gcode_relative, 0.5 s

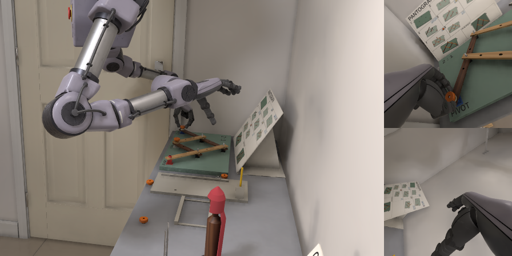R 352 -149 346, 70 8 -71, 60 48 64, 96, tips 15 -12 123, 26 105 124, 5 106 125, -16 106 122, -40 102 103. L 423 536 59, -1 0 -100, -95 30 1, 22, tips 15 -29 124, 22 -65 125, 5 -66 125, -12 -43 56, -28 -40 50. Base. Camera -109 -1347 690, 28 91 -31, 96 -28 6

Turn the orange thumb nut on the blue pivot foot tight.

T2 G91 G1 X1.6 Y-1.3 Z0.2 A0.0 B0.0 C44.4 S24.8
T2 M100 (thumb) -0.2 2.2 0.3
T2 M100 (index) 0.1 -2.7 0.2
T2 M100 (middle) 0.0 -2.0 0.4
